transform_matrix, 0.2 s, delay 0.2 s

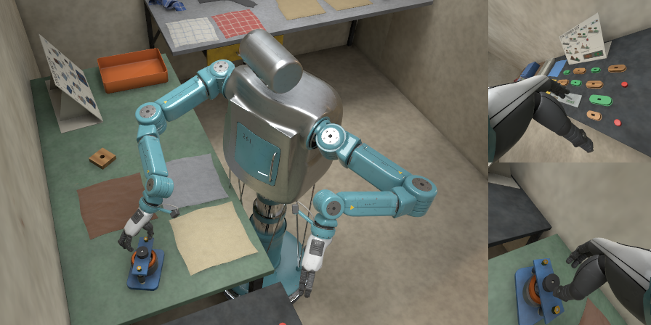R 604 -79 185, 1 0 -100, 98 -18 1, 56, tips 15 11 125, 21 82 125, 4 82 125. L 400 430 333, 0 0 -100, -88 -47 0, 96, tips 15 12 123, 21 -106 124, 4 -106 125. Base. Camera 1042 723 1512, -52 -44 -73, -67 74 3
right matrix: 0.177 0.984 0.006 0.604 0.984 -0.177 0.005 -0.079 0.006 0.005 -1.000 0.185; gripper: 0.056; thumb: 0.015 0.011 0.125; index: 0.021 0.082 0.125; middle: 0.004 0.082 0.125
left matrix: 0.468 -0.884 0.003 0.400 -0.884 -0.468 0.000 0.430 0.002 -0.003 -1.000 0.333; gripper: 0.096; thumb: 0.015 0.012 0.123; index: 0.021 -0.106 0.124; middle: 0.004 -0.106 0.125
base: 0.000 0.000 0.000

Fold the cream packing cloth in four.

right matrix: 0.178 0.984 0.005 0.604 0.984 -0.178 0.005 -0.079 0.005 0.004 -1.000 0.186; middle: 0.004 0.083 0.125
left matrix: 0.468 -0.884 0.003 0.400 -0.884 -0.468 0.000 0.430 0.002 -0.002 -1.000 0.332
base: -0.001 0.001 -0.004
